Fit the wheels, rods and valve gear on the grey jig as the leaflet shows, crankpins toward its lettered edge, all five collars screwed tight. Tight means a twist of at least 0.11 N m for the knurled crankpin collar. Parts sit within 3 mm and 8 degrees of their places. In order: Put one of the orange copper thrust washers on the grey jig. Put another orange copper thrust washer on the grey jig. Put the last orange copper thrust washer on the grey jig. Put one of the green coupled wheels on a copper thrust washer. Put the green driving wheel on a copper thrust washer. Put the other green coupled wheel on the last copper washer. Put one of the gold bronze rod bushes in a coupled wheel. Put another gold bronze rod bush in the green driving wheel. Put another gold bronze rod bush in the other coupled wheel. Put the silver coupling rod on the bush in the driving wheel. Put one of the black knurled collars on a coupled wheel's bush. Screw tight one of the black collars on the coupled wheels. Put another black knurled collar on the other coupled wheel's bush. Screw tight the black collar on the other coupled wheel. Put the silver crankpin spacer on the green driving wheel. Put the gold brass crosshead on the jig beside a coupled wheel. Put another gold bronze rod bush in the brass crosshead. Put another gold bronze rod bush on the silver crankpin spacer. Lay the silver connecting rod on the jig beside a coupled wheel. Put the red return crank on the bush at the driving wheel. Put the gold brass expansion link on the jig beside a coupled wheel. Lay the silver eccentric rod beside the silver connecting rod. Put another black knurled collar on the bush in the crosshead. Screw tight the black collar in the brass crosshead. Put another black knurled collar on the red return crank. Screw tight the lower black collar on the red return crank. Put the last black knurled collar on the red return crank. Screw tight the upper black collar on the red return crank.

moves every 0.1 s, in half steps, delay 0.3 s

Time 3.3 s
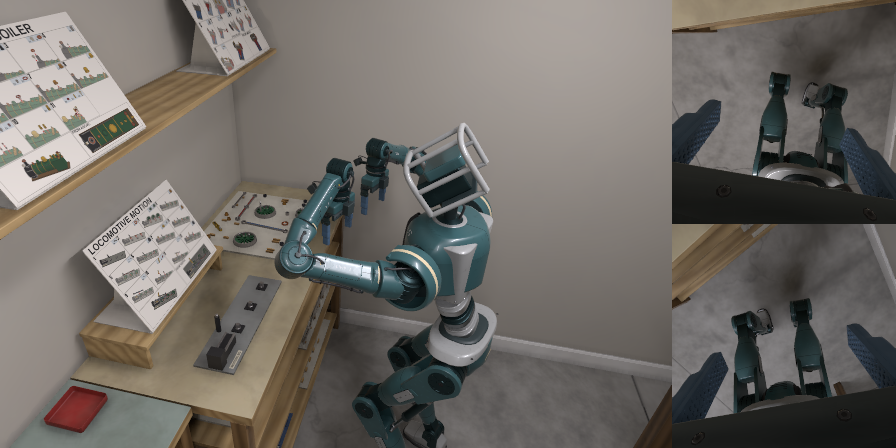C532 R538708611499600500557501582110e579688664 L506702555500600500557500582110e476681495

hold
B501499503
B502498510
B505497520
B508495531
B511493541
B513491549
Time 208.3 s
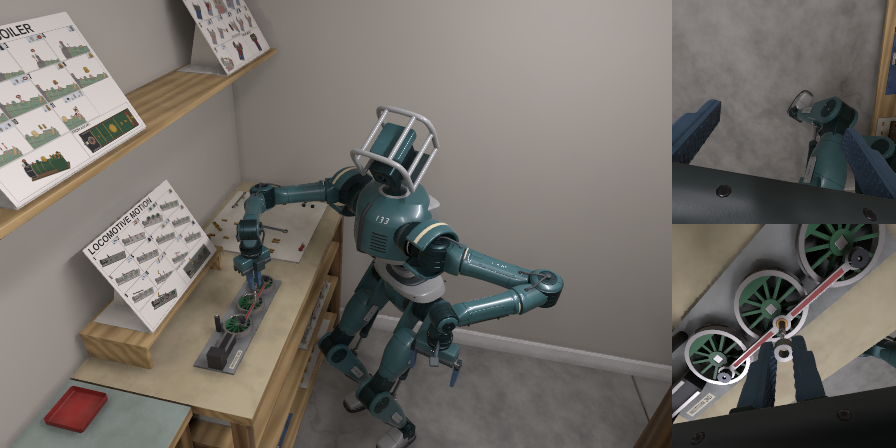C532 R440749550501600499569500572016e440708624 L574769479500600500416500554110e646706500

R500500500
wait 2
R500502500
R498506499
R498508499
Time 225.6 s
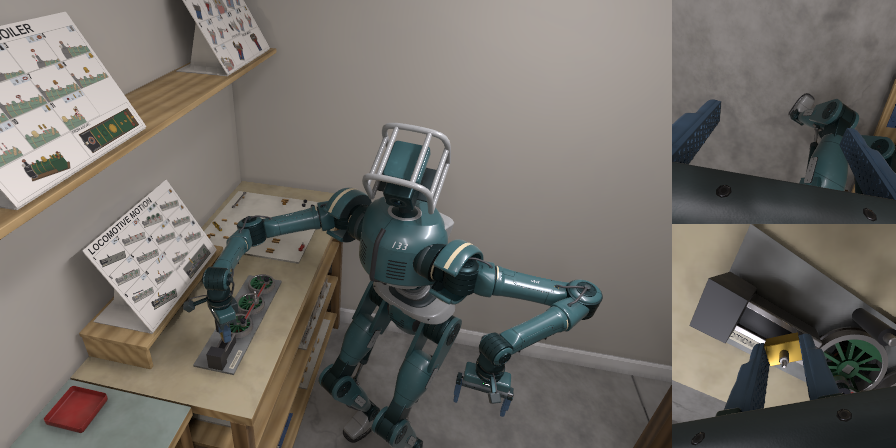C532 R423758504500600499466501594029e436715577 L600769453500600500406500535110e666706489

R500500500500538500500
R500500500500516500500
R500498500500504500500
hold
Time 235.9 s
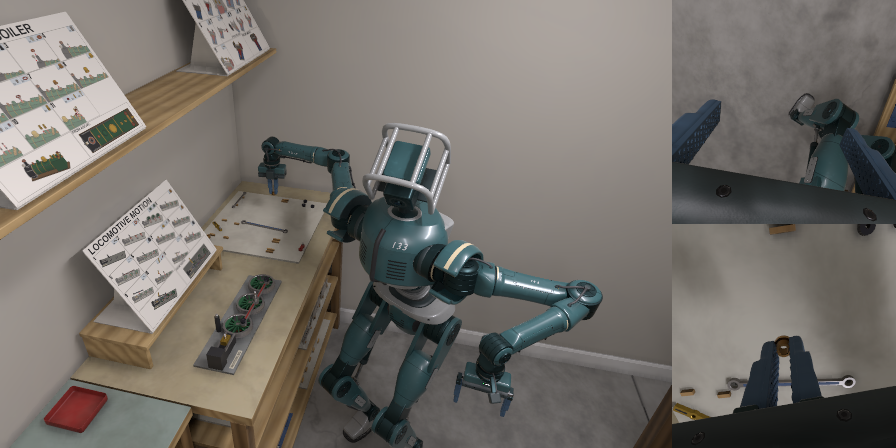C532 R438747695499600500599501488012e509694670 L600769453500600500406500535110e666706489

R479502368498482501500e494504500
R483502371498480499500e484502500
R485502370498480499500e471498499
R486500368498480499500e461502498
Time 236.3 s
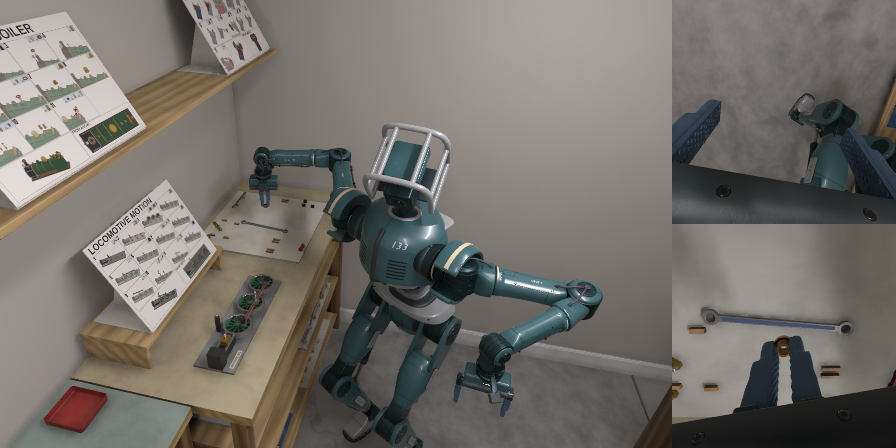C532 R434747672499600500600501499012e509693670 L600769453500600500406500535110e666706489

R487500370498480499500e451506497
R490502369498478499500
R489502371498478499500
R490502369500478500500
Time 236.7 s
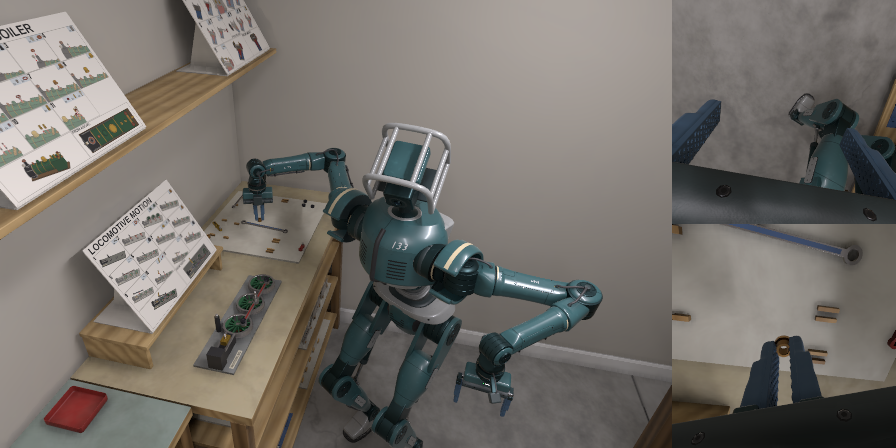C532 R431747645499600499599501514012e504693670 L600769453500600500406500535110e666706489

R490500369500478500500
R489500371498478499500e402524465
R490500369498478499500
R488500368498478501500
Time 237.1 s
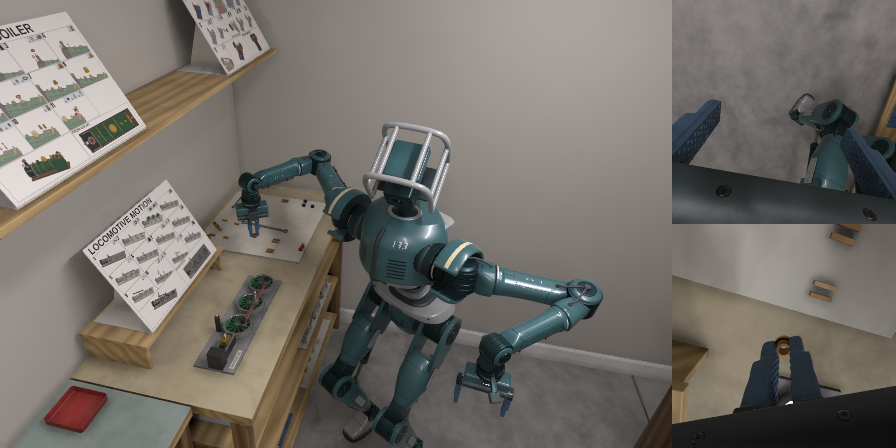C532 R430747615500600500595500531012e485694665 L600769453500600500406500535110e666705489

R491502371500480500500
R489502371500480500500
R489500373500480500500
R489500371498480499500
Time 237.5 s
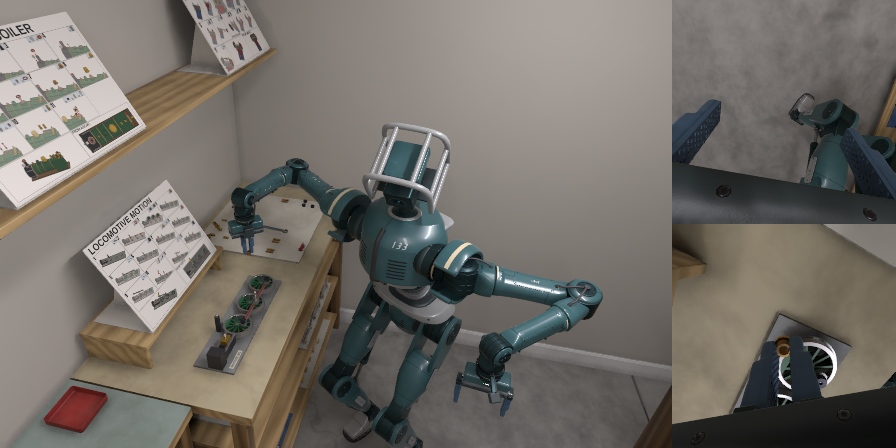C532 R428747590500600499590501544012e468699657 L600769453500600500406500535110e666706489

R491500371498482501500
R491500371499482502500
R491500371499484502500e446520378
R489502371500484500500e457510375
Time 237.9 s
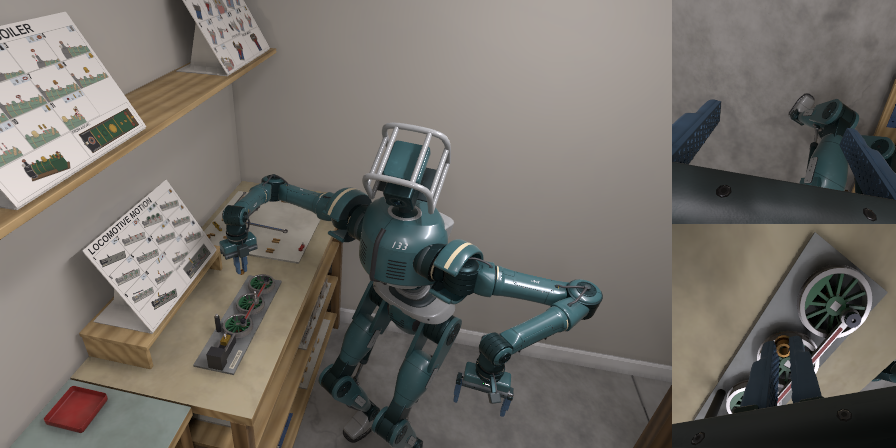C532 R426747563501600499583500556012e448706637 L600769453500600500406500535110e666706489

R489502373500486500500
R491500380499488502500
R492500390498490501500
R491502402498490501500
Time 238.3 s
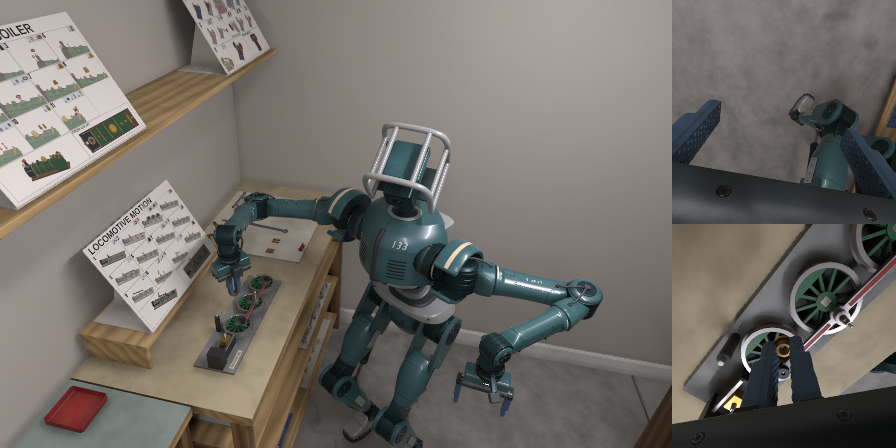C532 R425747536501600500576500566012e436711611 L600769453500600500406500535110e666705489

R491504417
R494506430499494502500
R495512449
R496516468
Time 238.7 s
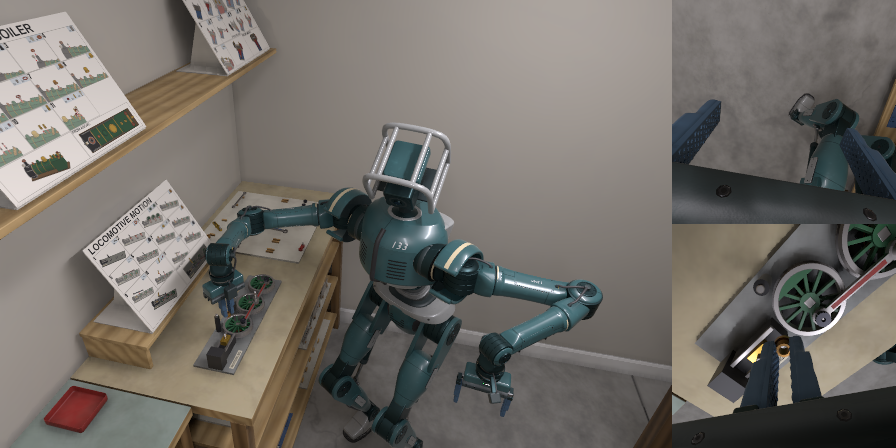C532 R424747514501600500571500571012e434711588 L600769453500600500406500535110e666706489

R498516485
R500512494
R498508499
R499504502
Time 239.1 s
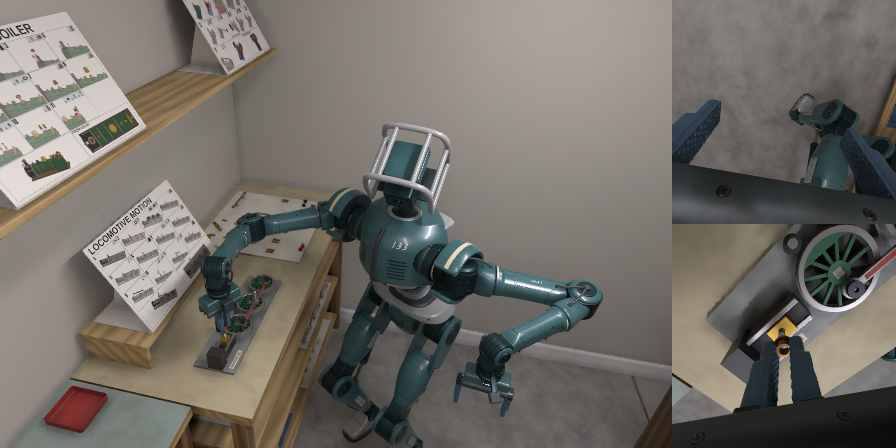C532 R423749504500600500569500572012e436711577 L600769453500600500406500535110e666706489

R499502502
hold
hold
R500502500
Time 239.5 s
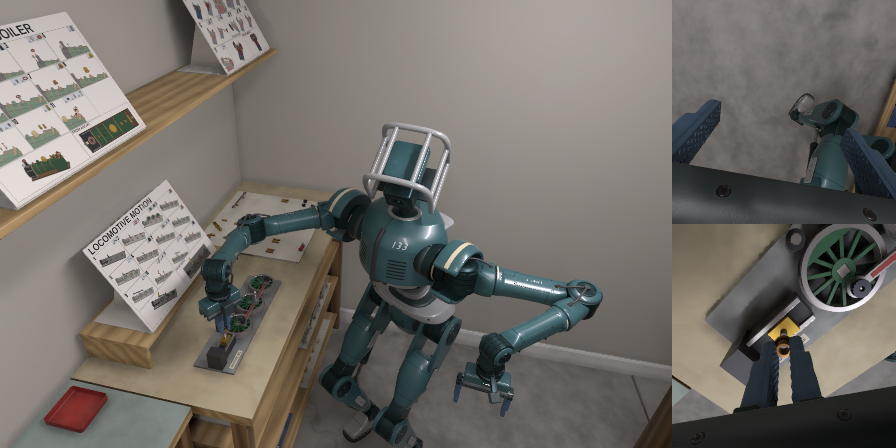C532 R423751504500600499569501572012e436712577 L600769453500600500406500535110e666706489

R500506500
R498508499
R498510499
R500510500499500498500
R502512501
R500510500500500500500
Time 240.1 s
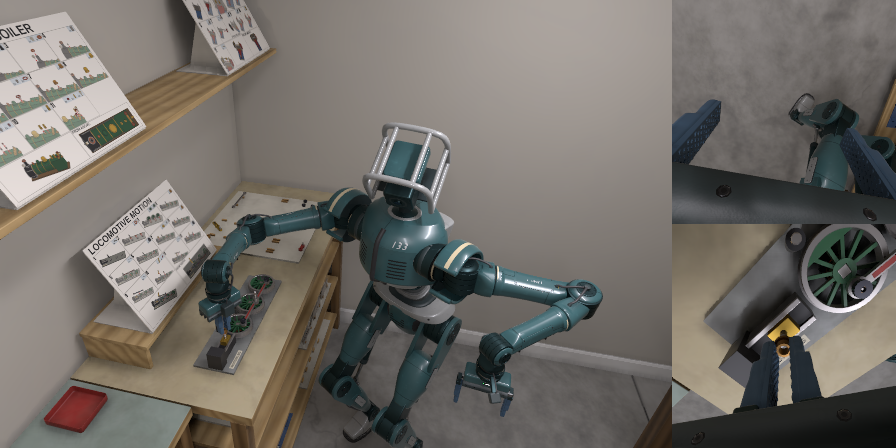C532 R423752504500600499569500572012e436713577 L600769453500600500406500535110e666706489

R500510500
R500510500
R500512500
R500510500
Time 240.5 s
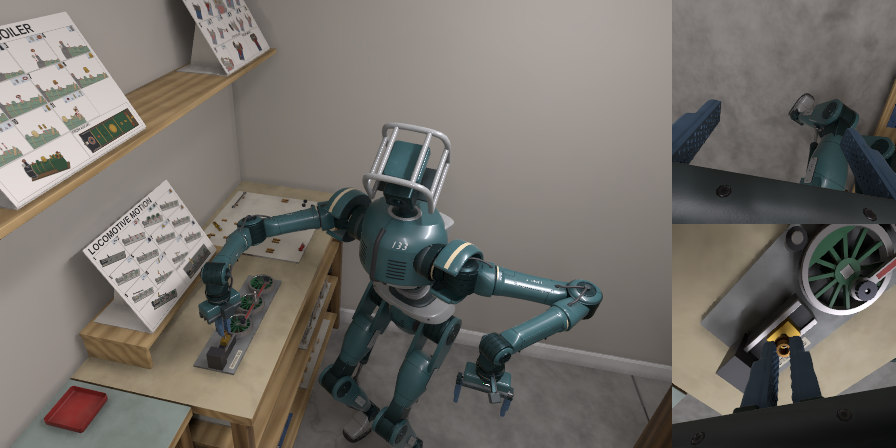C532 R423754504501600499569500572012e436714577 L600769453500600500406500535110e666706489

R500510500
R500510500
R500512500
R500510500
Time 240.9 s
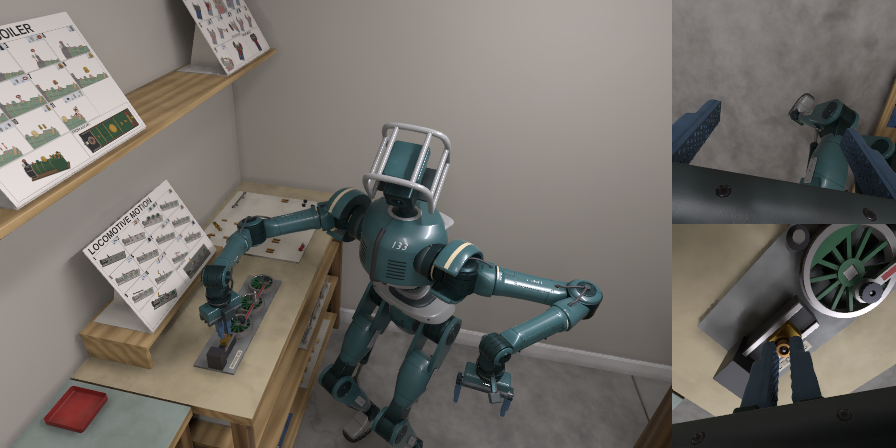C532 R423757504501600499569500572012e436715577 L600769453500600500406500535110e666706489

hold
hold
R500500500
hold
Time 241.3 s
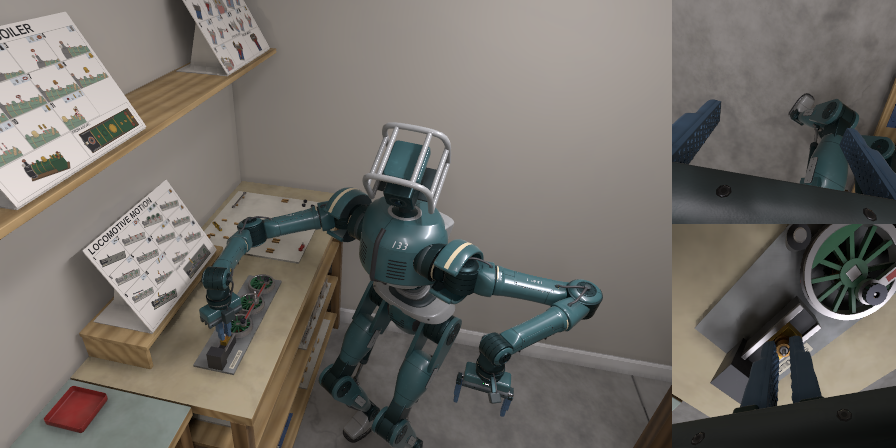C532 R423758504500600499569501572012e436715577 L600769453500600500406500535110e666706489

hold
hold
R500500500500500500515
R500500500500500500508
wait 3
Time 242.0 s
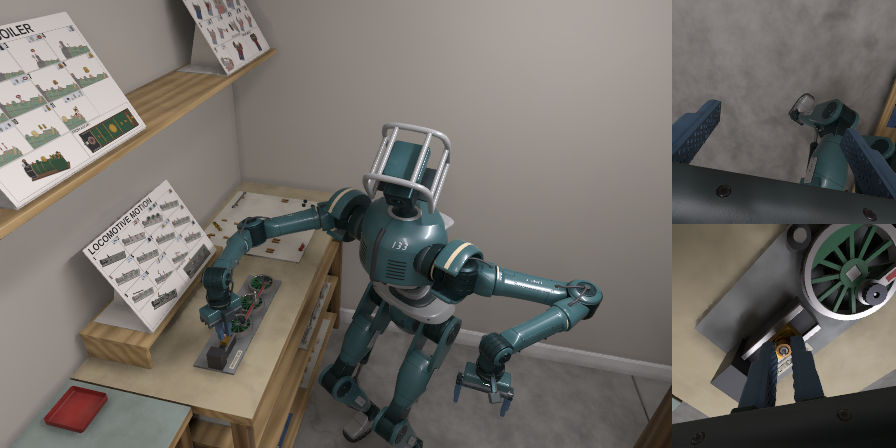C532 R423758504500600499569500572020e436715577 L600769453500600500406500535110e666706489

hold
R500482500
R500466506
R505464543500504500500
R510476586500508500506
R513488615500514500500
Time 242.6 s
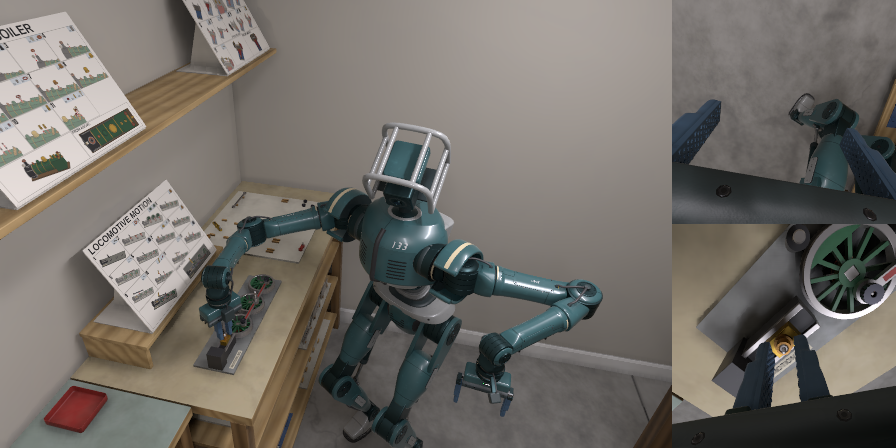C532 R423755504501600499569500572020e436714577 L600769453500600500406500535110e666706489

R515494628500518500500
R517498631501522498500
R517500631501526498500
R517502629501528498500
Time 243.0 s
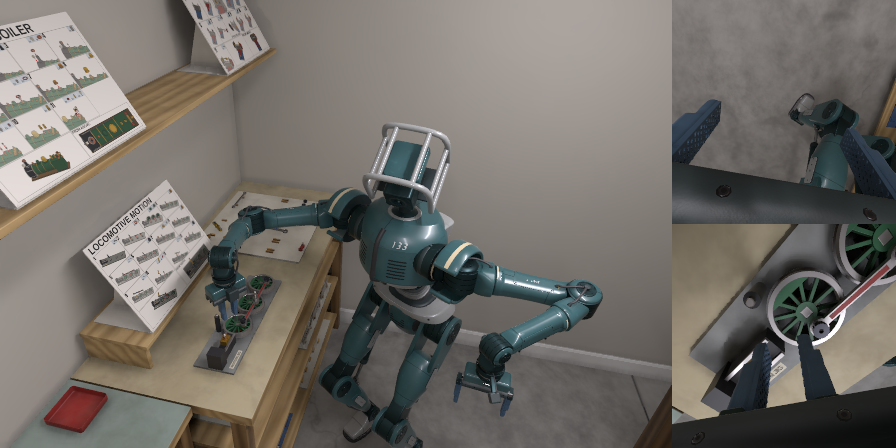C532 R425751526500600499576501566026e435713599 L600769453500600500406500535110e666706489

R515500628501530498500
R512500632501532498500
R509500631501534498500
R500500631502534501500
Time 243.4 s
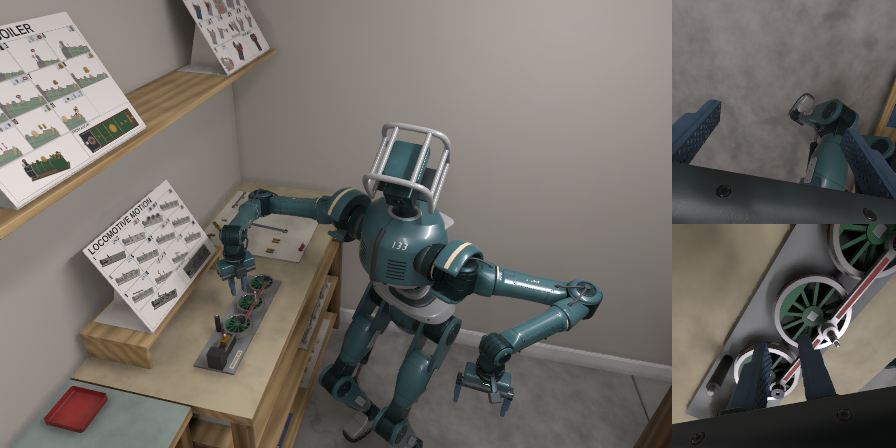C532 R428751549500600498585501552026e439712619 L600769453500600500406500535110e666706489

R493498628502534501500
R482500628501534498500
R472500627501534498500e581466561
R461500622502532501500e569476545
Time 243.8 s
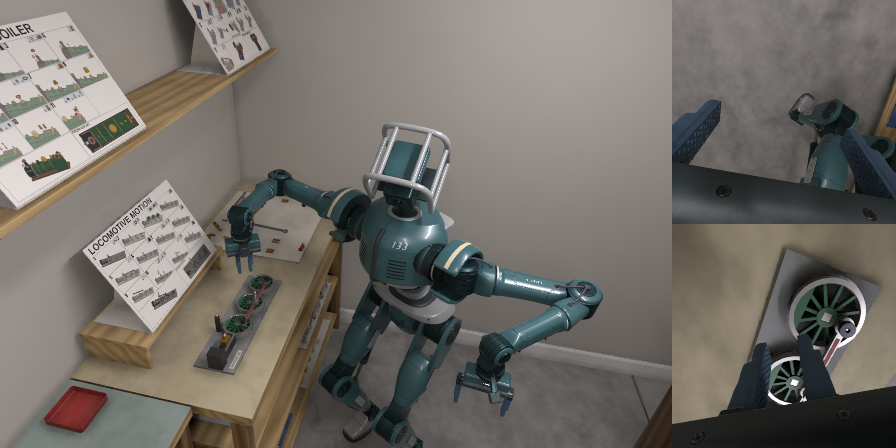C532 R428751576499600498595501530026e453704644 L600769453500600500406500535110e666706489

R452500618502530501500e552484530
R440500614502530501500e531490517
R431500610500528500500
R421502603500526500500
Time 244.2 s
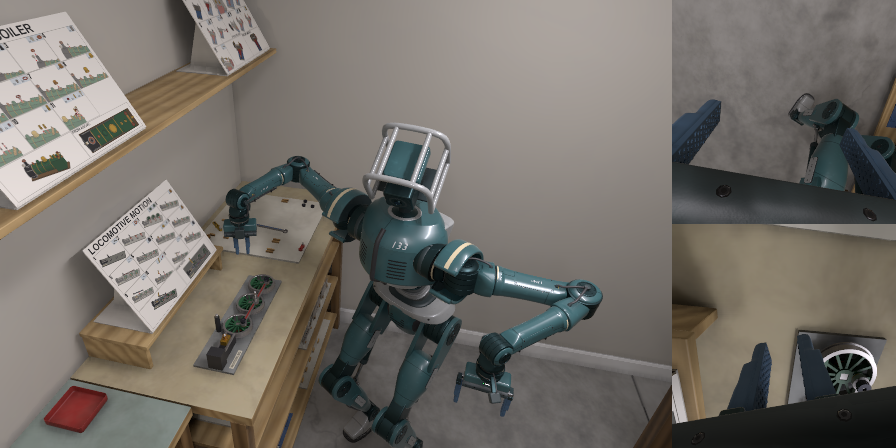C532 R421751602499600498600501506026e470697658 L600769453500600500406500535110e666706489

R413502599502524501500
R411500592502520501500
R412500588501516502500
R418504582
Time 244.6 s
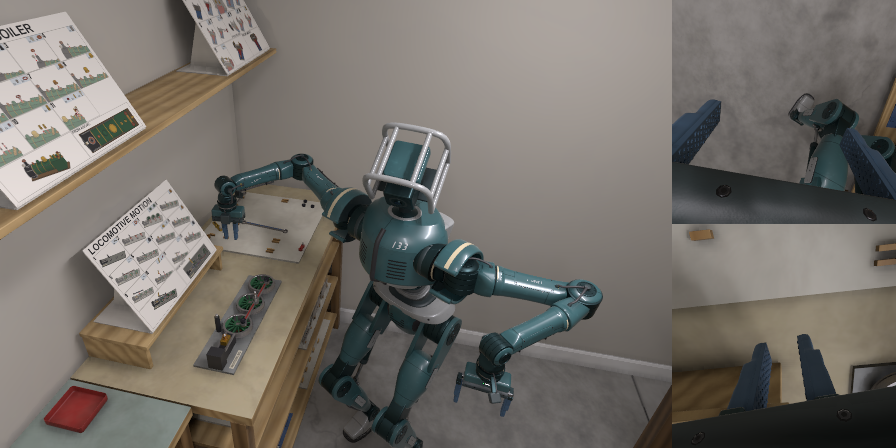C532 R403751627500600498599500484026e471696659 L600769453500600500406500535110e666706489

R424508575502504501500
R433518563
R448528548
R465536532
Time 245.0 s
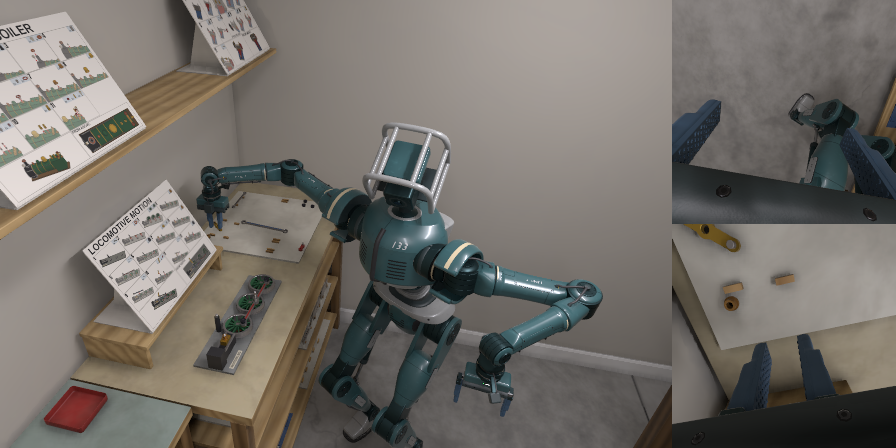C532 R386752645499600498597500476026e461700652 L600769453500600500406500535110e666706489

R481538518
R490534506
R496526501
R499514498
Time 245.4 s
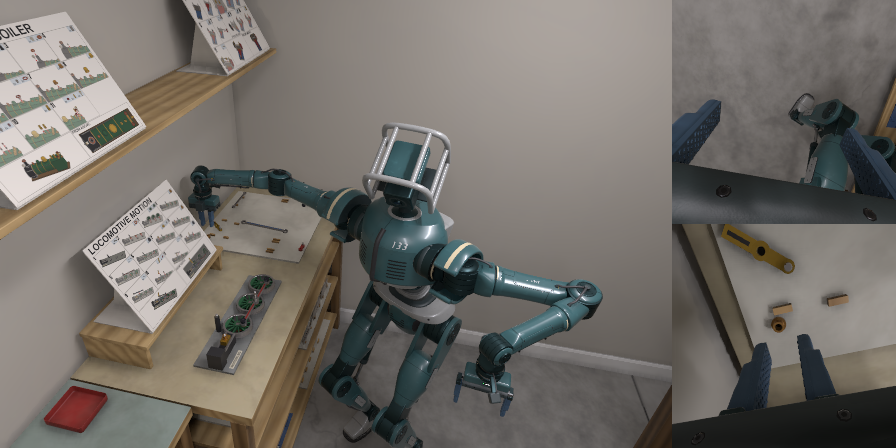C532 R378759653499600498597500476026e453705644 L600769453500600500406500535110e666706489

R499506498
hold
R500502500
hold
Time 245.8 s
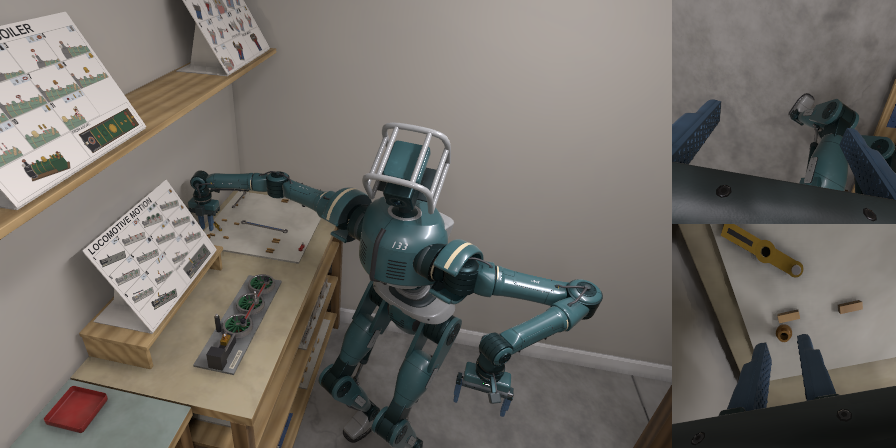C532 R377762653499600499597501476026e452706643 L600769453500600500406500535110e666706489

hold
hold
R501518498
R501536498502500501500
R499542498
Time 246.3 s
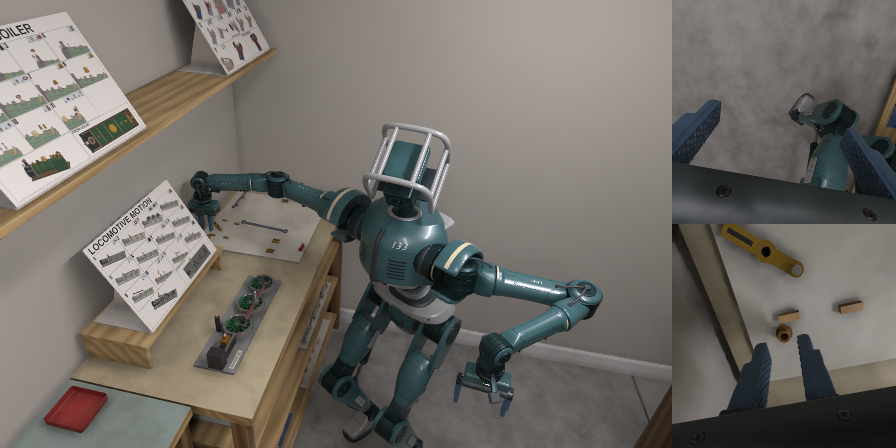C532 R377762653499600499597501476026e452706643 L600769453500600500406500535110e666706489

R500532500
hold
R500504500
hold
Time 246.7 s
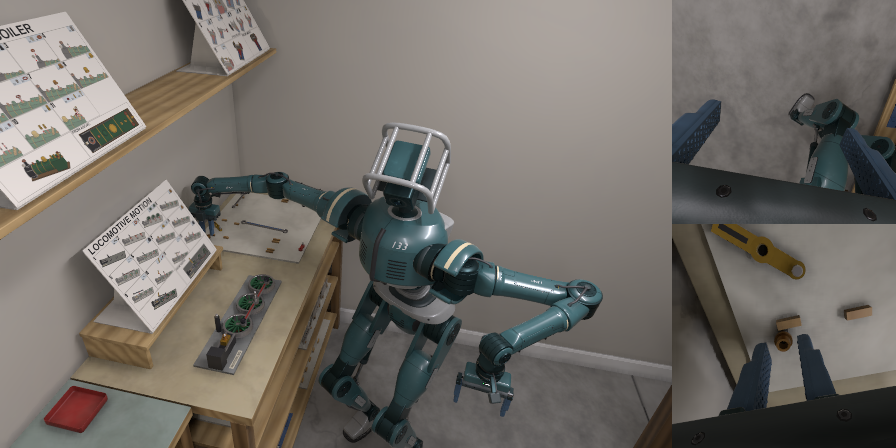C532 R377769652499600500597501476026e452707643 L600769453500600500406500535110e666706489

R500500500500500500474
hold
hold
hold
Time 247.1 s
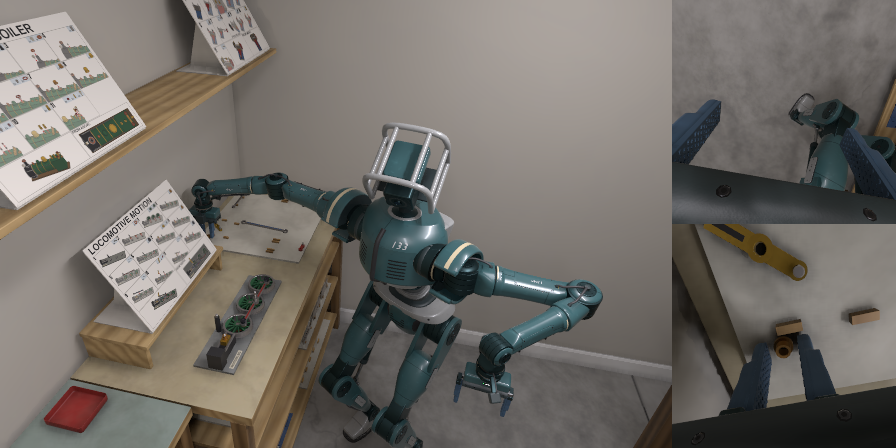C532 R377770652499600499597501476026e452707643 L600769453500600500406500535110e666706489

hold
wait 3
R498486499
R499466498
R502436494
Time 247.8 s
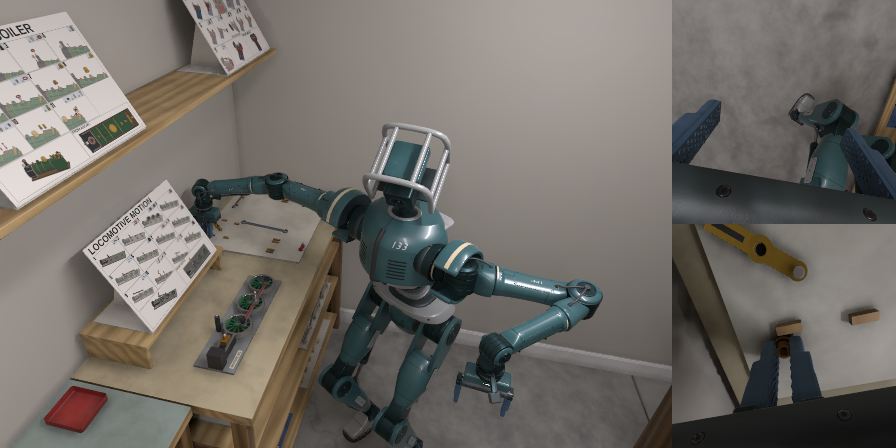C532 R377770652499600499597501476012e452707643 L600769453500600500406500535110e666706489

R510412486
R527404462500494500500
R544412437500488500500
R560442415500482500500e550476544
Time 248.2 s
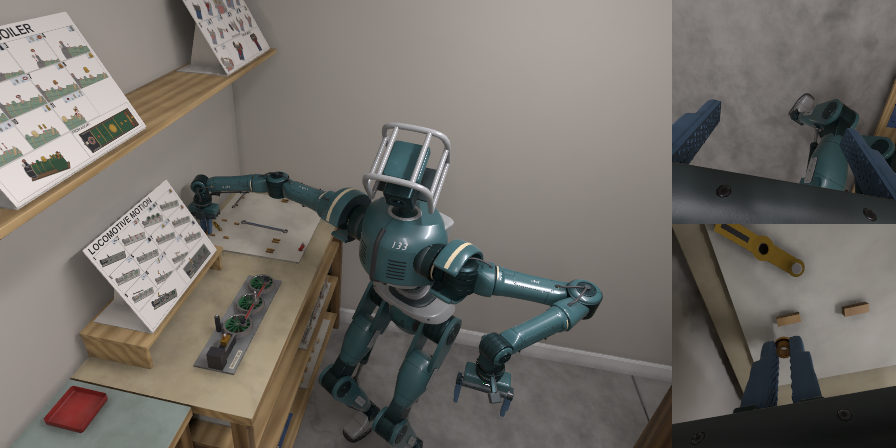C532 R378761652499600500597501476012e454705645 L600769453500600500406500535110e666706489

R572474401498476499500e547486540
R578496395497470497500
R579502389497466497500
R578504388499462498500
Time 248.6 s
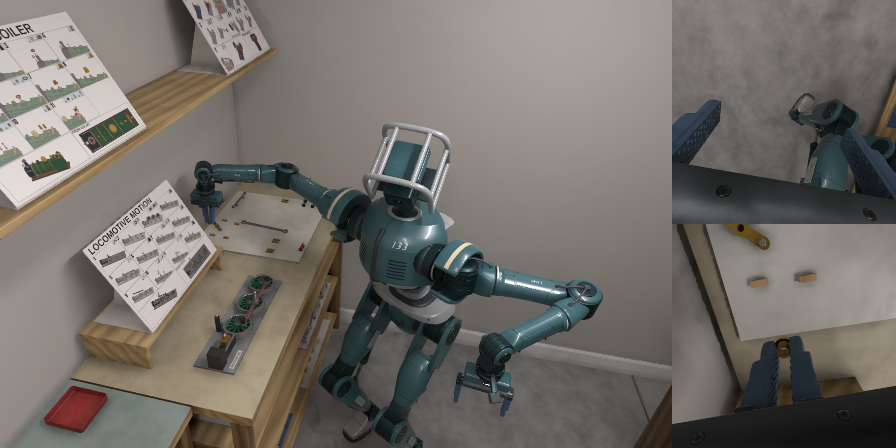C532 R386746641498600500599502484012e461700652 L600769453500600500406500535110e666706489

R576502388499458498500
R572502387499458498500
R568502386499458498500
R566502383499456498500
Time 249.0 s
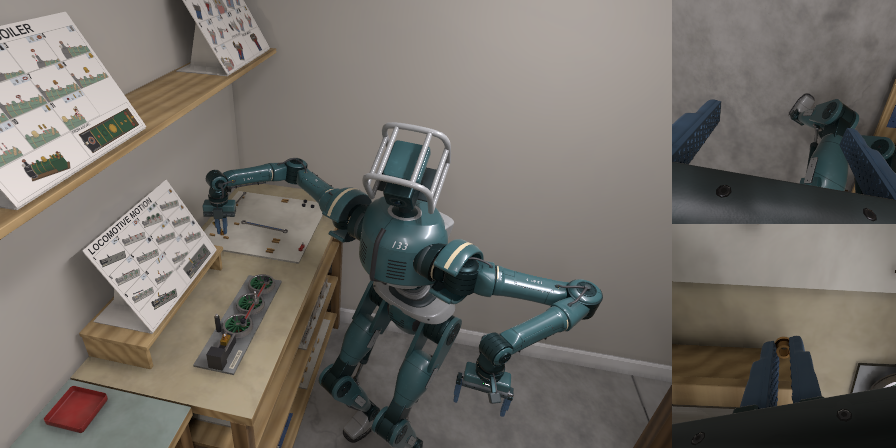C532 R402745619498600500600502507012e468698657 L600769453500600500406500535110e666706489

R567502381499456498500
R563502380501460498500
R557500379501462498500
R549500387499466498500
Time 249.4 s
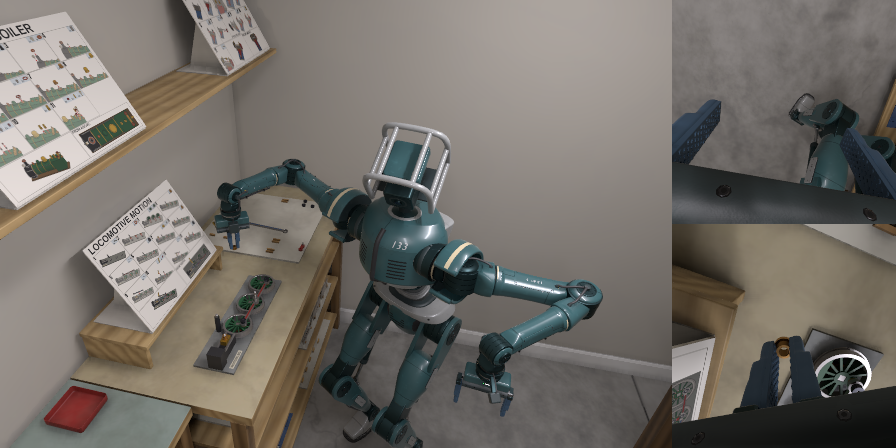C532 R419745593498600500591502541012e462700653 L600769453500600500406500535110e666706489

R545500394499472498500
R539502407500478500500e445524425
R535504416500482500500e455516430
R526506433498488499500
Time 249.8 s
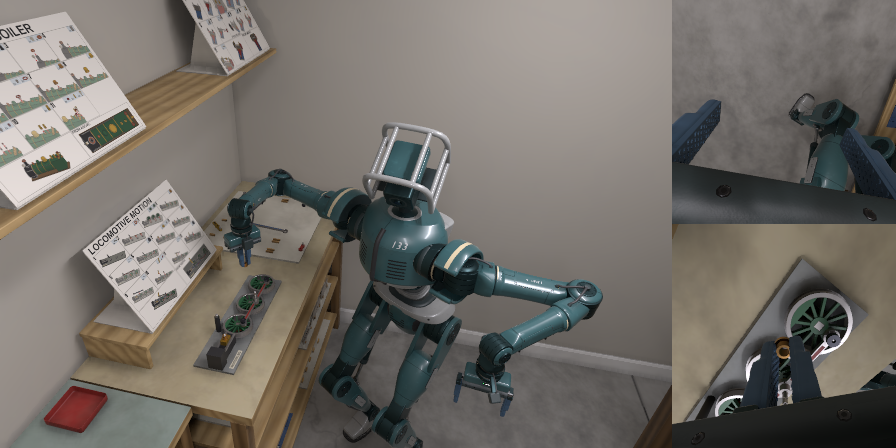C532 R430745572499600500579501561012e451705642 L600769453500600500406500535110e666706489

R522508448498492499500
R513514466
R506520485500498500500
R501516496
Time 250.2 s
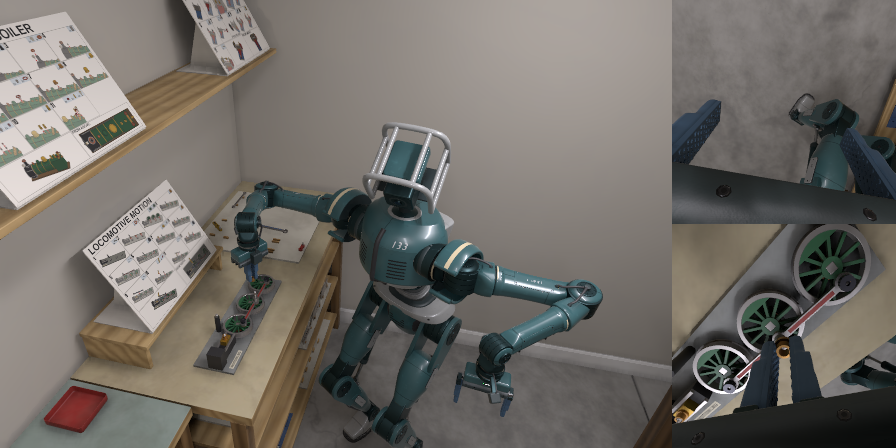C532 R437746554499600500571501571012e442709627 L600769453500600500406500535110e666705489

R500508500
R500502500
R500502500
hold
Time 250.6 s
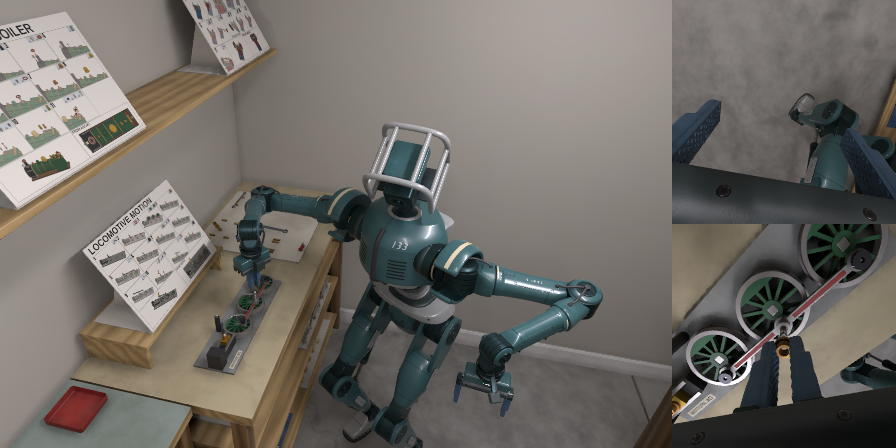C532 R439749550500600499569501572012e440711623 L600769453500600500406500535110e666705489

hold
hold
R500502500
R500504500
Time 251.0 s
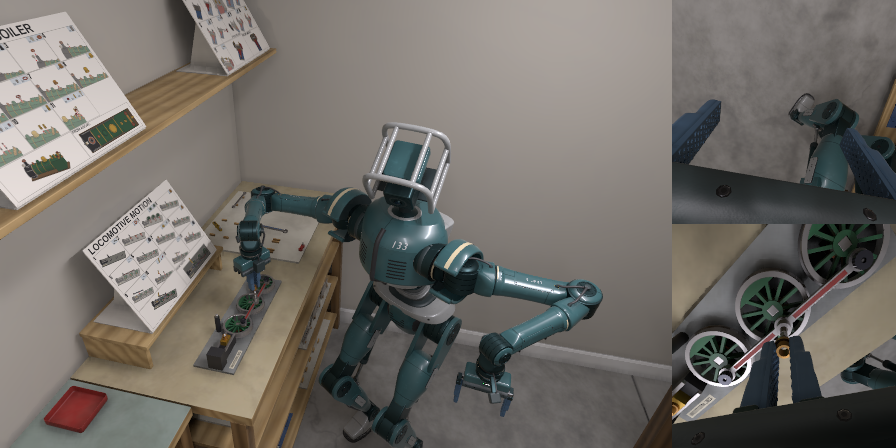C532 R439749550500600499569501572012e440711623 L600769453500600500406500535110e666705489

R500508500
R500510500
R500510500
R501510498
R500510500
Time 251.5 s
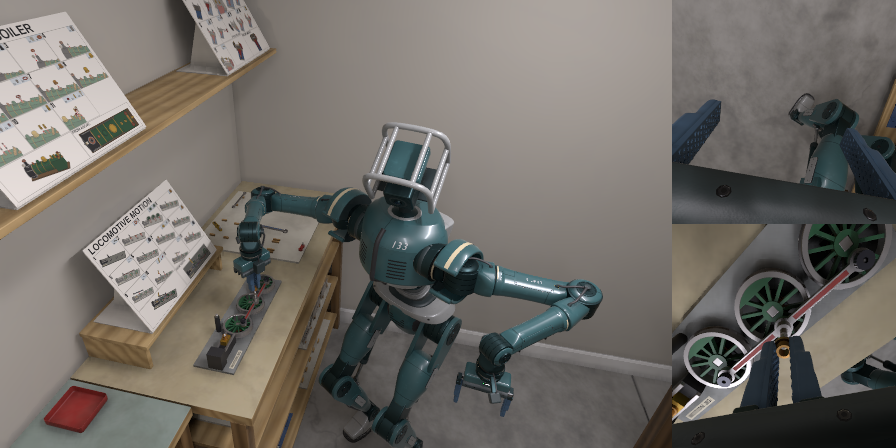C532 R439751550500600500569501572012e440711623 L600769453500600500406500535110e666705489

R500510500
R500512500
R500512500
R502510501
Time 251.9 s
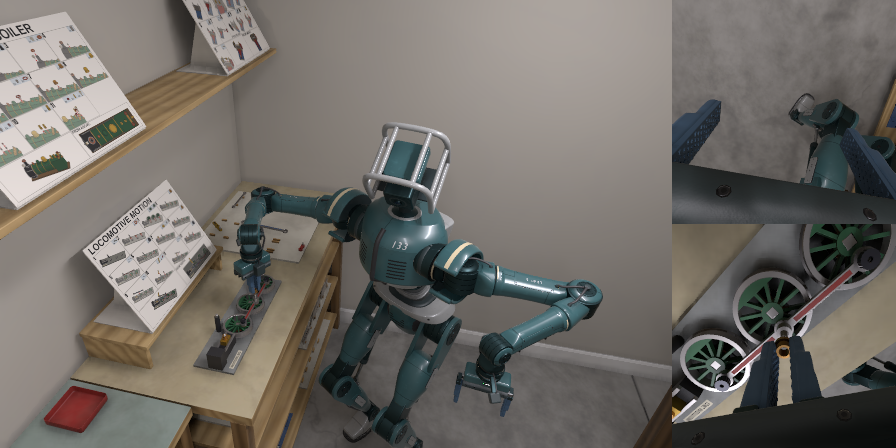C532 R439753550500600499569501572012e440712623 L600769453500600500406500535110e666705489

R502510501
R500510500
R500510500
R500510500
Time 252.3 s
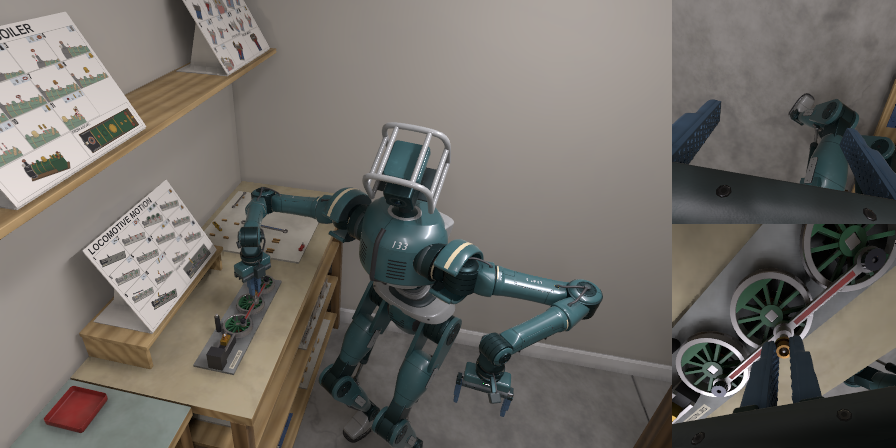C532 R439755550499600499569501572012e441712624 L600769453500600500406500535110e666705489

R500512500
R500512500
R500510500
R500508500
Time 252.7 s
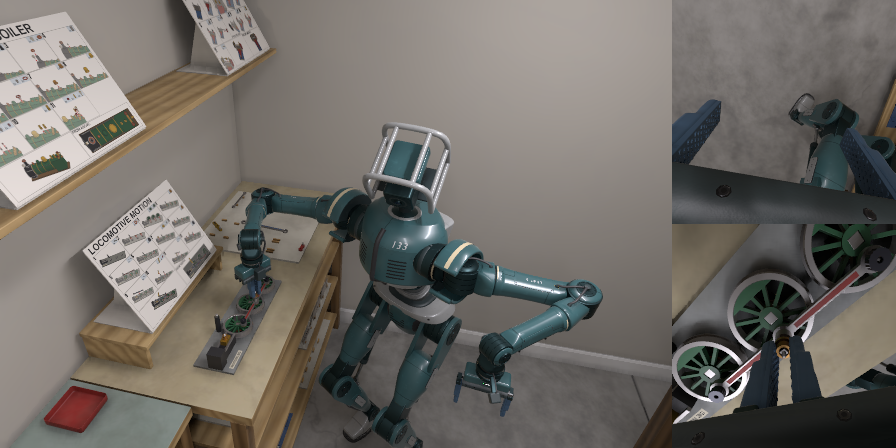C532 R439757550499600500569501572012e441713624 L600769453500600500406500535110e666705489

hold
hold
R500500500
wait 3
R500500500500500500514
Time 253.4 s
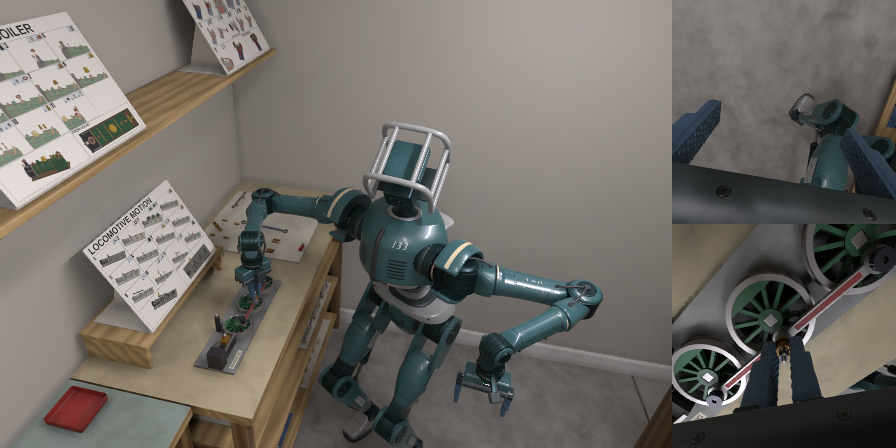C532 R439759550499600499569501572012e441713624 L600769453500600500406500535110e666706489

R500500500500500500508
hold
hold
hold
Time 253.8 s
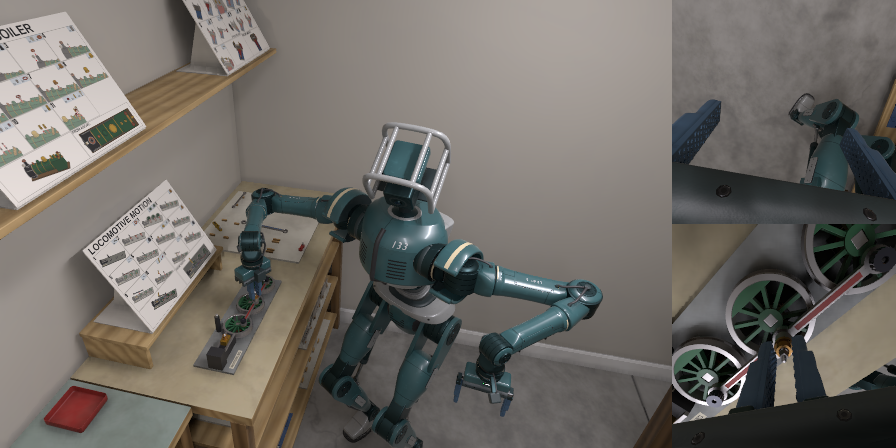C532 R439759550499600499569501572021e441713624 L600769453500600500406500535110e666706489

hold
R500474500
R500450508500504500500
R498450547500516500500
R496472592500530500500
